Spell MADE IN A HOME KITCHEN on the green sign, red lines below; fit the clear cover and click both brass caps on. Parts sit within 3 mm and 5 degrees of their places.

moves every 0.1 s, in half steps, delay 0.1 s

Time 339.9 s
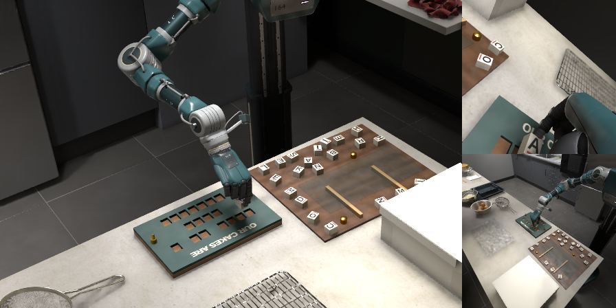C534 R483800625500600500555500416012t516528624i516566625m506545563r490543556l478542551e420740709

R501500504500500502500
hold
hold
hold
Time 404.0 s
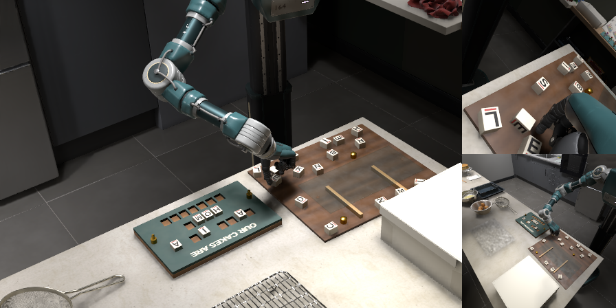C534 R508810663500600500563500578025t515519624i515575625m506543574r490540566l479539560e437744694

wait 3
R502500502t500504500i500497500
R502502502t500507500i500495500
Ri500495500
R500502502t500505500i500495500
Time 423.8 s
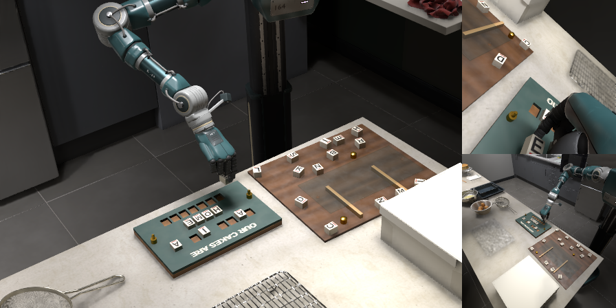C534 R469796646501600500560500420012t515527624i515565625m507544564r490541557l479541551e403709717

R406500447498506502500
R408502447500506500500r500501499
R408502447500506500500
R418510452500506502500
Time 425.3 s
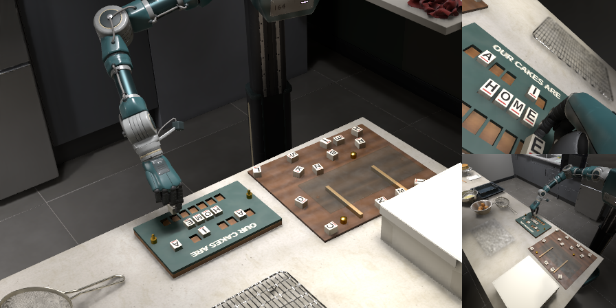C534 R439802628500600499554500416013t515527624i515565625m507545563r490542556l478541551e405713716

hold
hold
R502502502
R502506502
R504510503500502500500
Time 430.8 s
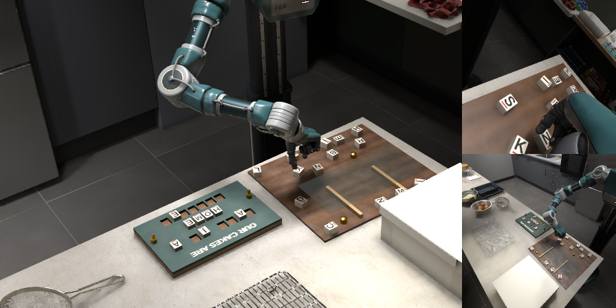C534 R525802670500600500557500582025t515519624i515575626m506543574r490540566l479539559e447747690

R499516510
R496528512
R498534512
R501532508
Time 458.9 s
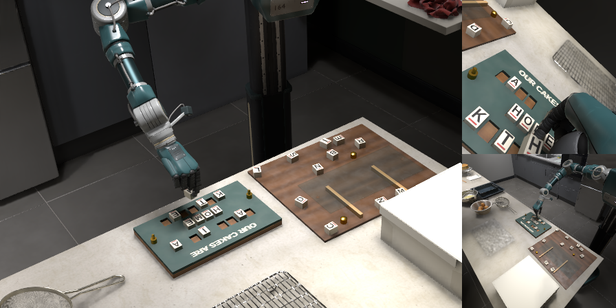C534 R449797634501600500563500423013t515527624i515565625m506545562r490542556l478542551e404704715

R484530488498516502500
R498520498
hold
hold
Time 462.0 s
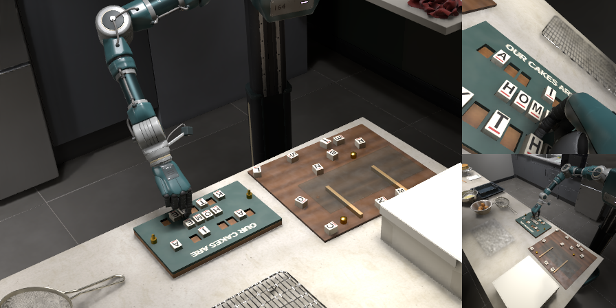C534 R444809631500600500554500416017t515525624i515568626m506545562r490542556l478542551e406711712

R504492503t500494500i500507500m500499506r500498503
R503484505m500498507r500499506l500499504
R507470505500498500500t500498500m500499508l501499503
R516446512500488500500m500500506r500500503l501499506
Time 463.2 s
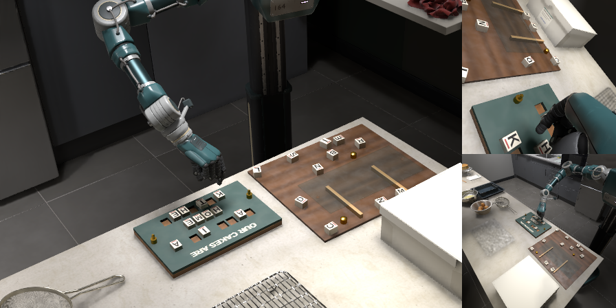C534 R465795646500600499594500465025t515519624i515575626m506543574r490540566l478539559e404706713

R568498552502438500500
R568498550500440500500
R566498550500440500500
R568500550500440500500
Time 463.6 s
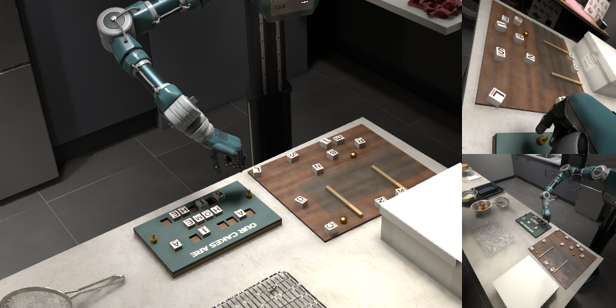C534 R480794657501600500599499513025t515519624i515575626m506543574r490540566l478539559e409714707

R566498550500440502500
R568498550500440502500
R568498552500440500500
R566500550500440500500e547534456
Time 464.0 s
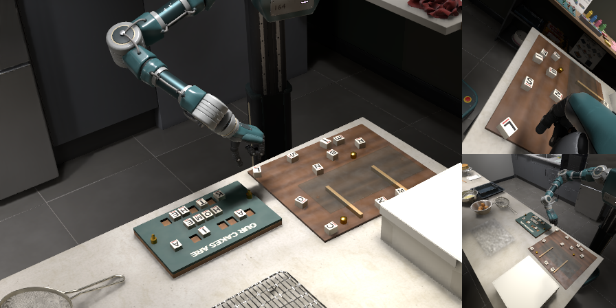C534 R494794666501600500585500553025t515519624i515575626m506543574r490540566l478539559e416722700

R566500550500440500500
R566498550500440502500
R568500552500440502500
R566498550500440500500
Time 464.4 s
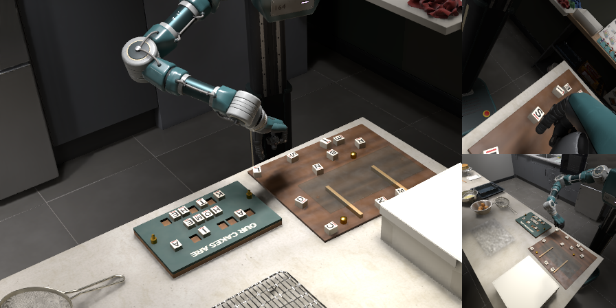C534 R507794676500600500555500583025t515519624i515575626m506543574r490540566l478539559e428729691

R566498550500440500500
R566500550500440500500
R568500552500440502500
R566500552500440502500
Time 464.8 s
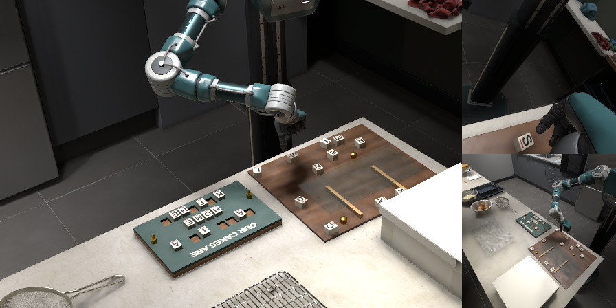C534 R521795685500600500516500599025t515519624i515575626m506543574r490540566l478539559e444736682

R566498550500440500500e598516465
R566498550500440500500
R566500550500440500500
R566502550500440502500
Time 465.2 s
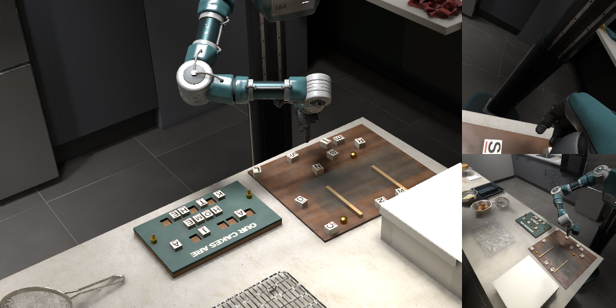C534 R534794695500600500473500596025t515519624i515575626m506543574r490540566l478539559e465739676

R566506550500440502500e613498485
R562516547498444500500e609486487
R555526542498450500500e600480490
R540532532500464500500e577482495
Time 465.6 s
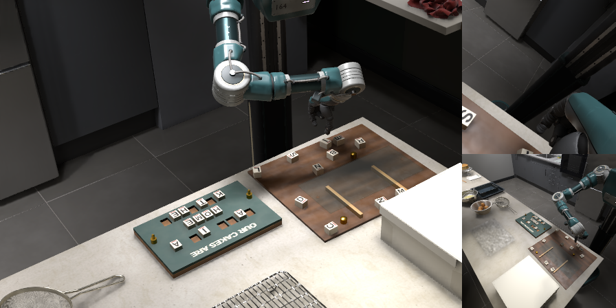C534 R547798704500600500438500578025t515519624i515575626m506543574r490540566l478539559e487738674

R526528520500478500500e550490501
R511516510500490500500
R503506506
hold
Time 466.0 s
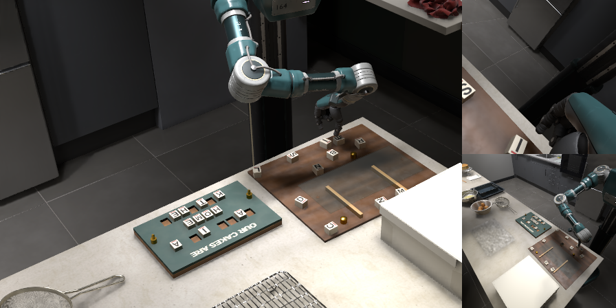C534 R550801707500600500430500571025t515519624i515575626m506543574r490540566l478539559e494737674

hold
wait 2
R500500502
hold
hold
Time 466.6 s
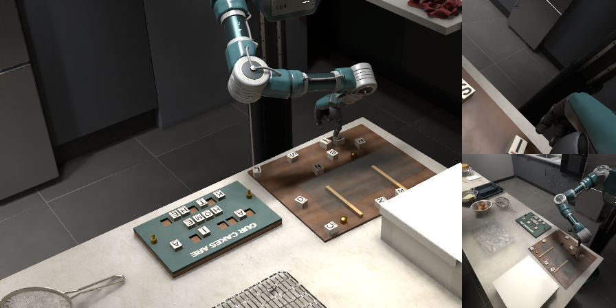C534 R550801707500600500430500571025t515519624i515575626m506543574r490540566l478539559e494737674

hold
R498508500
R494518497
R492530497
R492534499500498500500
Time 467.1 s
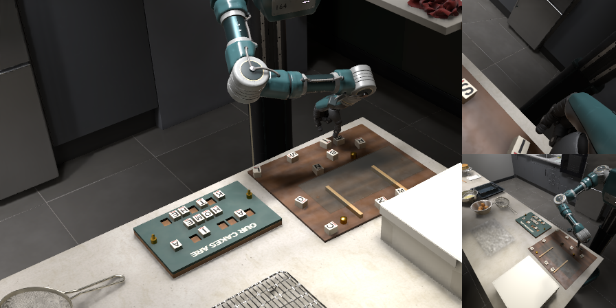C534 R549804706500600500430500571025t515519624i515575626m506543574r490540566l478539559e493738675

R496530501
R500522502
R502512502
hold
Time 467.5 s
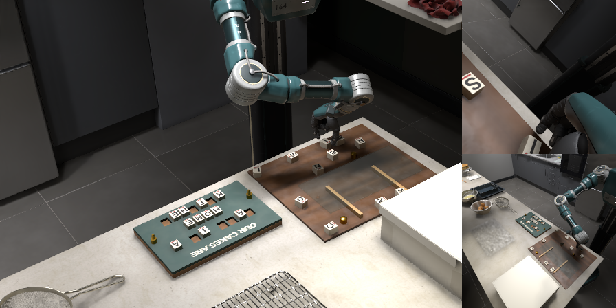C534 R548810706500600500429500571025t515519624i515575626m506543574r490540566l478539559e493740676

hold
hold
R502500502t500505500i500494500
R502502502
Rt500505500i500494500
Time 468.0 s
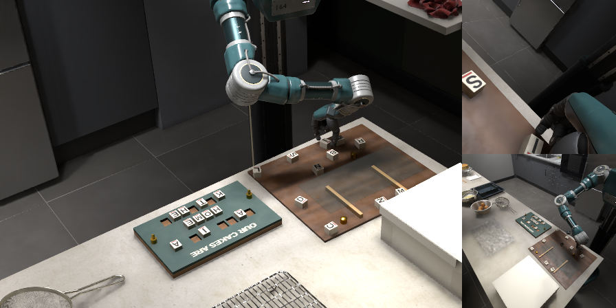C534 R548810705500600500429500571019t515523624i515571626m506543574r490540566l478539559e493740676

R502502502t500504500i500493500
Rt500504500i500493500
R501498504t500504500i500493500
R501496504t500502500i500496499
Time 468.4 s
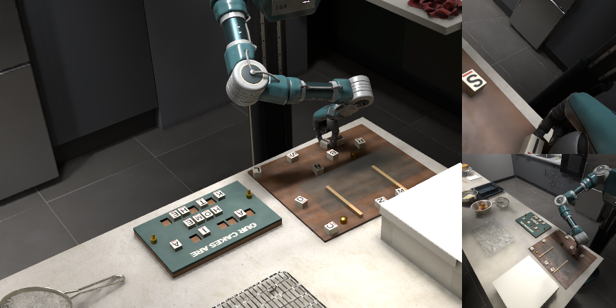C534 R548810706500600500429500571014t515525625i515566626m506543574r490540566l478539559e493740676

R502492502t501507498i501492497m500500499r500500499l501500499
R500478502t501512497i502488496m500500497r500500497l501500497
R498462500500504500500t501514496i502487496
R491440495500514500500t501515496m500500497r500500497
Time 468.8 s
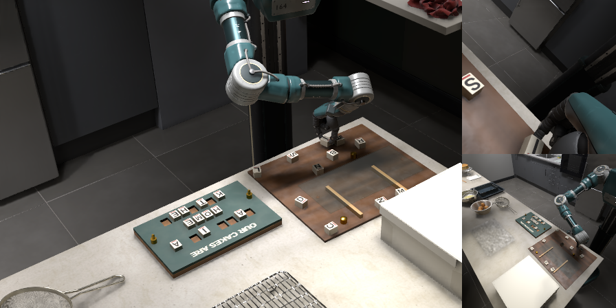C534 R548806706500600500430500571013t515526624i515564625m506544572r490540563l479540557e492739675

R480428487500526500500m500500497r500500497l500500498
R463442475500540500500t501513497m500500497l500500498
R452468467500552500500i502487496m500500497r500500497l500501498e407480489
R446488464500560500500e397484498
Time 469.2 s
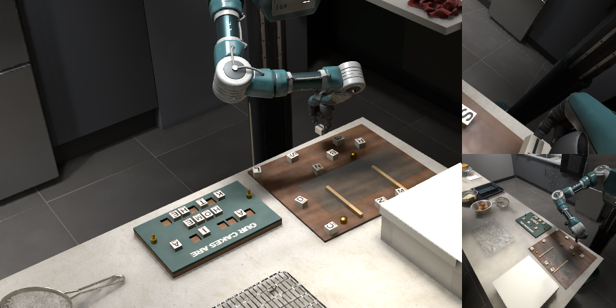C534 R541795701500600500451500587013t515526624i515564625m506544568r490540560l479540555e478734672

R449496463500562500500m500500497r500501497l500501498
R449500463500562500500
R448500465502560500500m500500497r500501498l500501498
R448500465500560500500
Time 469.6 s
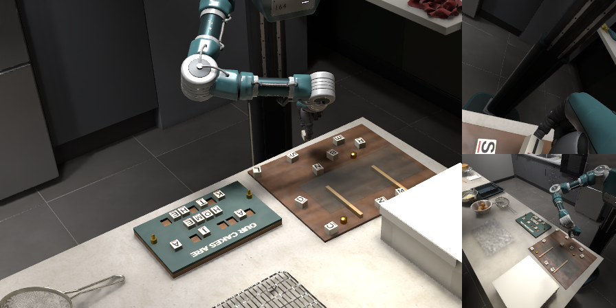C534 R531794693500600500487500599013t515526624i515564625m506544566r490541558l478541553e462733673

R449500463500560500500
R449500463500560500500m500501498r500501499l500500499
R449500463500560500500
R451500463500560500500e418472539
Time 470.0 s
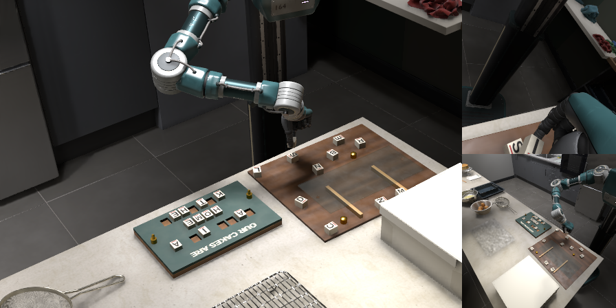C534 R520795685500600500529500596013t515526624i515564625m506544563r490542557l478542551e443730680

R449500463500560500500r499501499
R449498463500562500500
R449498463500562498500
R448500465500560498500
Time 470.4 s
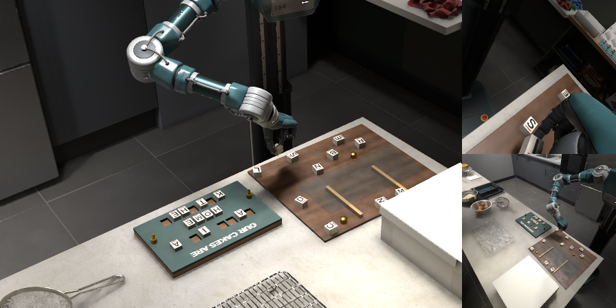C534 R508794676500600501571499571013t515526624i515564625m506545562r490543556l478541551e424723691

R448500465500560500500
R451500463500560500500
R451498463498560500500
R449500463498560500500
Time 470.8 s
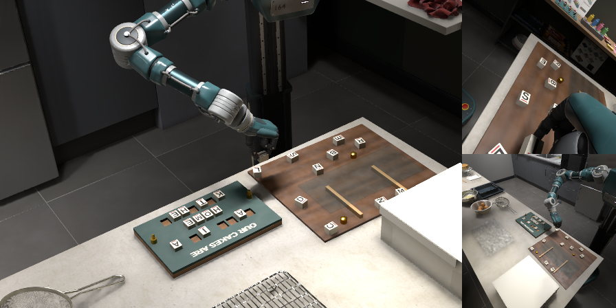C534 R497795668500600501594499535013t515526624i515564625m506545562r490543556l478541551e414717700

R449498463500560500500
R449500463500560500500
R449500463500562500500
R448500465500562500500
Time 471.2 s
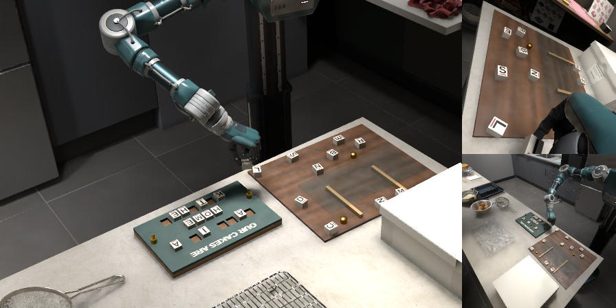C534 R488795661500600501600500498013t515526624i515564625m506545562r490543556l478541551e409712706

R448498465500560500500
R448498465500560502500
R451500463500560502500
R451500463500560500500
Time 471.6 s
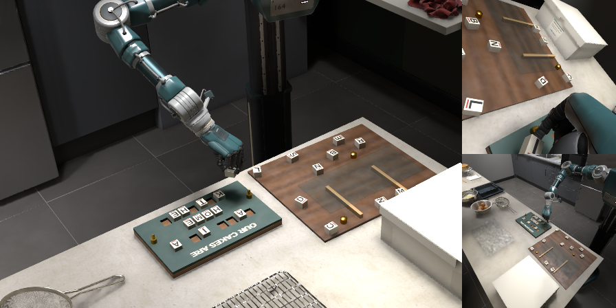C534 R475795652500600501588500452013t515526624i515564625m506545562r490543556l478541551e405705712

R450504465500560500500
R454514467500556500500
R460526470498550500500
R472532480498536500500
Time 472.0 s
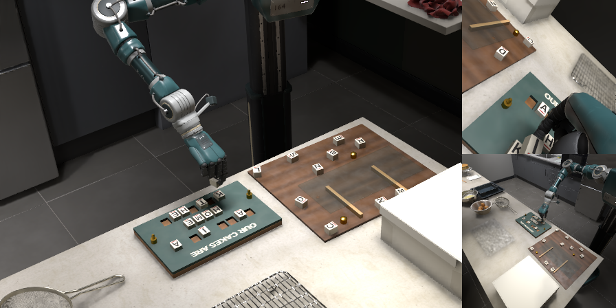C534 R465798645500600500563500422013t515526624i515564625m506545562r490543556l478541551e404704714

R487532490500520500500
R496520497
hold
R501500504498502502500
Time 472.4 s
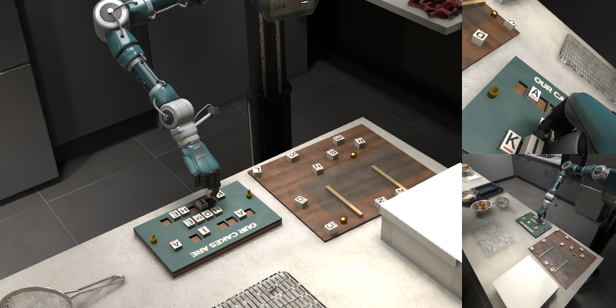C534 R463802643501600501555500417013t515526624i515564625m506545562r490543556l478541551e405706713

hold
hold
hold
R500504500
R498508498
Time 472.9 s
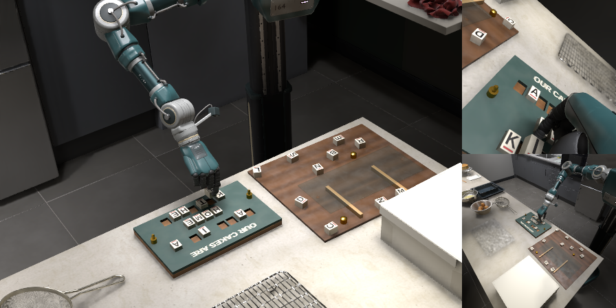C534 R463802643500600500555500416013t515526624i515564625m506545562r490543556l478541551e405707713

R498512498
R502514502
R503516505
R504514503
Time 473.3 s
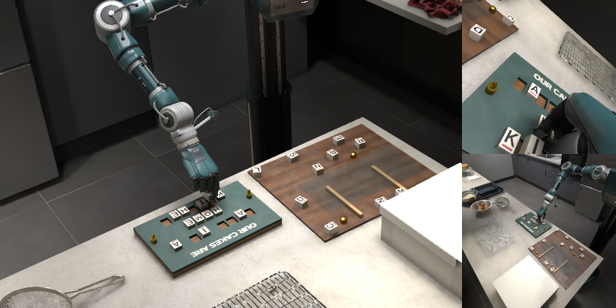C534 R462805642500600500555500416013t515526624i515564625m506545562r490543556l478541551e405708712

R502514502t502514497
R501514504
R501512504e505502491
R502510502
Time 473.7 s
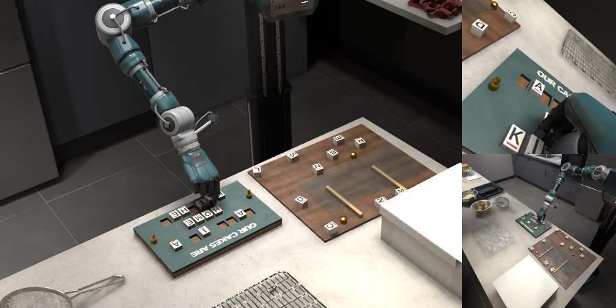C534 R462808642500600500555500416013t515526624i515564625m506545562r490543556l478541551e406710711

hold
R503504505
hold
hold
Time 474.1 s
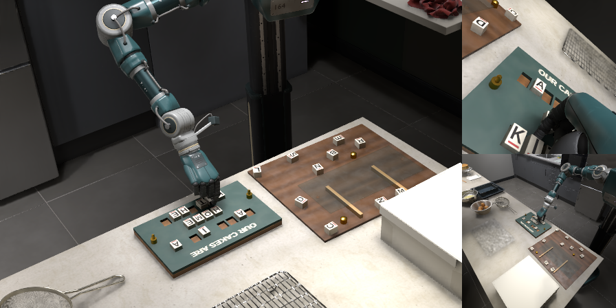C534 R462809642500600500555500416013t515526624i515564625m506545562r490543556l478541551e406710711

R501502504t501510498i501491498
Rt500504499i500497499
R501500504t500499500i500501500
Rt500498500i500501500
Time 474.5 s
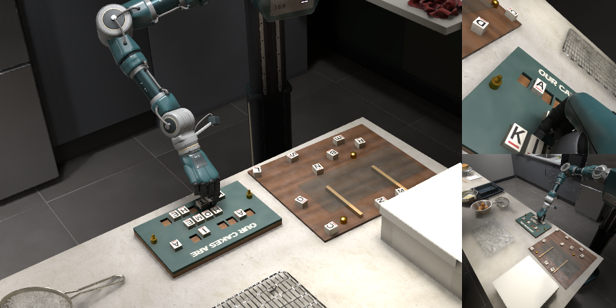C534 R462809642500600500555500416014t515525624i515565625m506545562r490543556l478541551e406710711

R501498504t500498500i500501500
Rt500497500i500502500
R501496504t500494500i500506500m500500502r500499501l500499501
R503494505i500508500m500499506r501497503
R504484503t500497500m500499508r500498506l501498505
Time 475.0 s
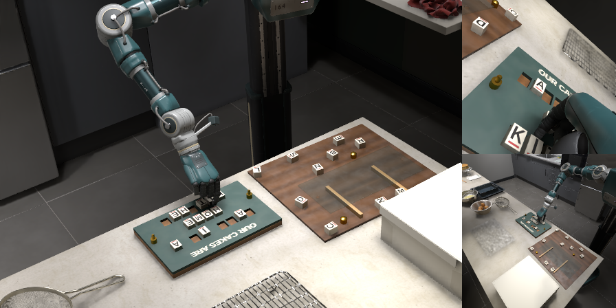C534 R462809642500600500555500416021t515521624i515570626m506545563r490542556l478541551e406709711

R506470503m500499507l501499504
R520446503500502498500m500500506r500500503l501498504
R540430504502502498500r500500502l501500504
R572440502503504496500r500500502
